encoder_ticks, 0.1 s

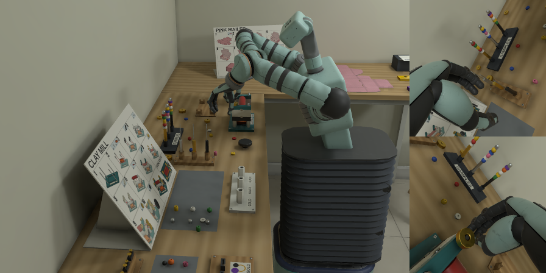R joints 123 49 -75 129 106 -104 128, 433 2 123, 1 1 -100, 97 24 2, 0, tips 6 44 98, 20 50 105, 6 49 105. L joints 81 120 -40 114 144 -80 24, 453 360 228, 0 0 -100, -91 43 0, 40, tips 12 -13 104, 20 -66 105, 5 -66 105. Torso joints 128. Base. Camera 357 1729 783, 10 -90 -43, -99 -10 -2
3442,2609,1198,3518,3256,870,3508,0,6,44,98,20,50,105,6,49,105,2975,3410,1595,3344,3683,1138,2323,40,12,-13,104,20,-66,105,5,-66,105,128,0,0,2048

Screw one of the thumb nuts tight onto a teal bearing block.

3445,2606,1199,3521,3261,871,3510,0,14,40,100,19,45,103,5,45,103,2975,3413,1593,3345,3685,1140,2320,40,13,-13,104,20,-66,105,5,-66,105,128,0,0,2048
